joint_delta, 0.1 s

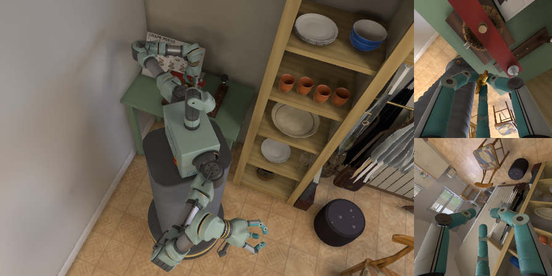R joints 97 140 -27 120 155 -115 -48, 85 -540 622, 78 -27 -56, 26 96 -11, 30, tips 0 -23 147, 20 11 147, -20 11 147. L joints 80 113 -84 131 -121 103 26, 202 507 278, 0 0 -100, 77 64 0, 13, tips 0 12 146, 15 -9 146, -13 -7 146. Torso joints 449. Base. Camera -256 -749 1713, 23 50 -84, 94 -34 6

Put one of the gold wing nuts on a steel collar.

R500500500500500500500501t500500500i500501500m500501500 L499583544408519552557487t500486493i481511489m519511488 B500500500
